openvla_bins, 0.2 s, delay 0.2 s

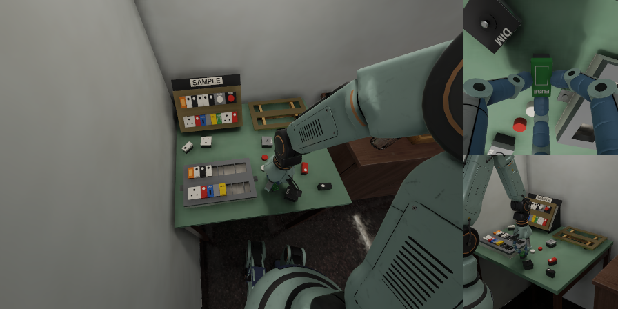R 149 97 654, 0 51 86, -99 -9 5, 21, tips 0 -18 146, 17 10 146, -15 10 145. Base. Camera 666, 0 -50 -87

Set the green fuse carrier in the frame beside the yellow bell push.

92 124 116 127 135 141 12 128 128 128 127 127 127 128 128 128 128 128 128
